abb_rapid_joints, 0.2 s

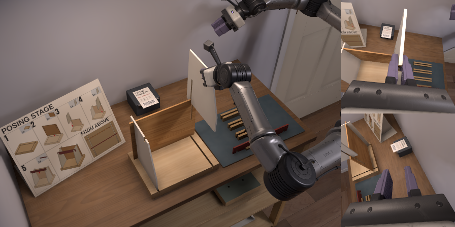R joints 96 27 -79 89 -103 51 22, 655 -10 382, 58 59 -57, 71 -70 0, 28. L joints 137 70 -115 113 -82 49 15, 531 318 444, 71 -40 -58, -50 -86 -2, 6. Torso joints 498. Base. Camera 112 1206 1293, 37 -58 -73, -85 -53 -1
T_ROB_R: MoveAbsJ [96.5,27.3,-79.4,89.0,-102.8,51.0,21.9], vmax, fine, tool0;
T_ROB_R: g_MoveTo 27.9;
T_ROB_L: MoveAbsJ [137.3,70.1,-114.6,113.1,-81.8,49.3,15.1], vmax, fine, tool0;
T_ROB_L: g_MoveTo 5.9;
Set_torso [498.0];
Set_base [0.0,0.0,0.0];

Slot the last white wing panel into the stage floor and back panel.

T_ROB_L: MoveAbsJ [135.1,71.2,-115.3,114.6,-84.4,47.2,15.8], vmax, fine, tool0;
T_ROB_L: g_MoveTo 0.0;
Set_base [0.1,0.0,0.0];
